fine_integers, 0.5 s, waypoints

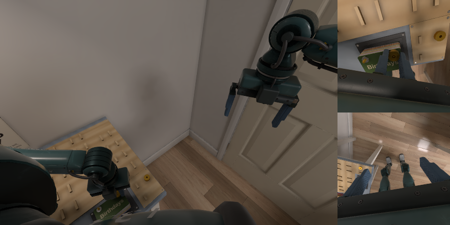R 464 -74 335, 0 0 -100, 0 -100 0, 110. L 236 263 62, 0 0 -100, 57 -83 0, 23. Base. Head 20 43. Camera 107 29 628, 69 25 -68, 34 -94 0
46357,-7390,33538,31410,-6,-3,11000,23636,26347,6212,29995,9287,28,2296,0,0,0,3519,7506

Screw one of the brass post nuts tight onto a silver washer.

46372,-7402,33561,31412,-5,-3,11000,23643,26386,6204,30513,-7415,8,4,5,-2,-1,3494,7500
